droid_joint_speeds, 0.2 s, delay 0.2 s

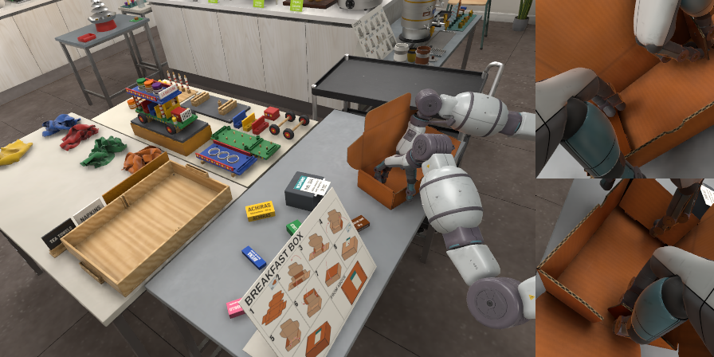R joints 79 20 -40 71 58 -88 -48, 844 -112 23, -1 -27 -96, 23 94 -27, 0, tips 22 41 154, 29 61 154, 6 60 152. L joints 67 19 -36 97 20 -89 21, 806 75 54, -3 12 -99, -97 23 5, 103, tips 21 4 153, 30 -120 155, 7 -120 154. Torso joints 438. Base. Camera 383 1022 959, 58 -50 -64, -72 -69 -11

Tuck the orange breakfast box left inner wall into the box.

[0.00, 0.00, 0.00, 0.00, 0.00, 0.00, 0.00, 1.00, 0.000, 0.000, 0.000, 0.000, 0.000, 0.000, 0.000, 0.000, 0.000, 0.11, 0.16, 0.01, -0.19, 0.67, 0.25, -1.00, 0.05, 0.000, 0.006, 0.001, 0.000, -0.009, 0.000, -0.002, -0.016, 0.000, 0.000, 0.000, 0.000, 0.00]
